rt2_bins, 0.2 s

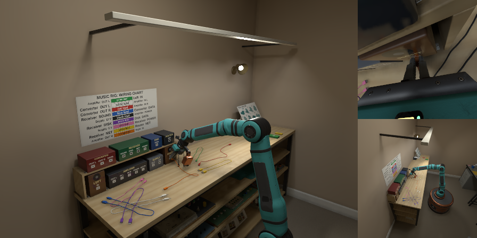R 851 -146 50, 58 12 -81, -16 -95 -26, 10. Camera -101 1123 733, 55 -80 -24, -82 -57 -1

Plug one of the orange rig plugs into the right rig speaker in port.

0 128 128 128 128 128 128 205
